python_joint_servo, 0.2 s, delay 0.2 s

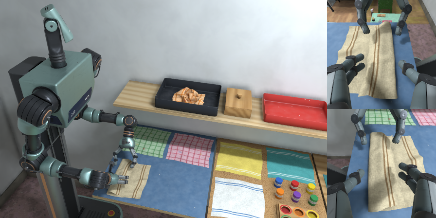R joints -23 -5 113 41 -88 -5, 297 -54 827, 5 71 -71, 100 0 7, 77, tips 0 -48 145, 12 46 147, -12 47 147. L joints -24 -6 113 40 -88 -5, 296 51 827, 5 -70 -71, -100 -1 -7, 77, tips 0 48 145, 12 -47 147, -12 -46 147. Torso joints 781. Base. Camera 753 -1011 1975, -18 80 -56, 97 24 2
right.servo_j([-0.408, -0.082, 1.972, 0.711, -1.540, -0.082])
right.gripper.move(0.077)
right.move_thumb(0.000, -0.048, 0.145)
right.move_index(0.012, 0.046, 0.147)
right.move_middle(-0.012, 0.047, 0.147)
left.servo_j([-0.415, -0.098, 1.974, 0.695, -1.537, -0.080])
left.gripper.move(0.077)
left.move_thumb(0.000, 0.048, 0.145)
left.move_index(0.012, -0.047, 0.147)
left.move_middle(-0.012, -0.046, 0.147)
torso.move(0.781)
base.move(0.000, 0.000, 0.000)

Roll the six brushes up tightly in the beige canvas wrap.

right.servo_j([-0.427, -0.075, 1.948, 0.726, -1.488, -0.128])
right.gripper.move(0.071)
right.move_thumb(0.000, -0.044, 0.145)
right.move_index(0.012, 0.044, 0.147)
right.move_middle(-0.012, 0.045, 0.147)
left.servo_j([-0.438, -0.095, 1.958, 0.703, -1.484, -0.129])
left.gripper.move(0.070)
left.move_thumb(0.000, 0.044, 0.145)
left.move_index(0.012, -0.044, 0.147)
left.move_middle(-0.012, -0.043, 0.147)
